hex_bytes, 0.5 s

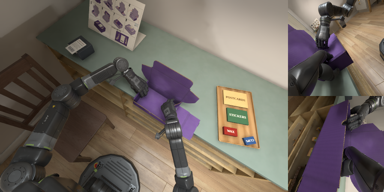R 202 776 266, 54 75 39, -55 -3 83, 0, tips 14 42 123, 22 55 125, 3 53 124, -12 66 121, -31 79 111. L 7 772 354, 11 99 -8, -81 14 57, 7, tips 15 -43 121, 20 -65 124, 4 -66 124, -12 -67 121, -28 -74 109. Base. Camera 1602, 5 91 40, 100 -5 0

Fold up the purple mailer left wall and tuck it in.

7FF7FD803800800800FFF8008008008008008008008008008008008008008008007FE81E7C47EB7F5804FFF8097B87DD80384E7E47FD8397EF7FF8397F980180E800800800800
